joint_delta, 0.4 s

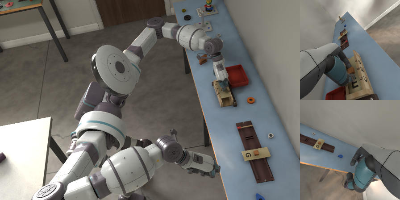R joints 40 118 13 128 96 -58 47, 596 -355 289, 0 0 -100, 100 0 0, 15, tips 24 33 133, 26 83 136, 8 54 93. L joints 96 78 -56 116 102 -59 -37, 657 330 69, 15 1 -99, -39 92 -5, 11, tips 21 -36 153, 23 -81 154, 9 -55 79. Torso joints 283. Base. Camera 676 -953 1510, -23 61 -76, 97 17 -16

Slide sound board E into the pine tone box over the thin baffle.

R501500500500500500500501t500500500i500500500m500499500 L513503512514489491534513t500509500i499491500m500501511 B500500500
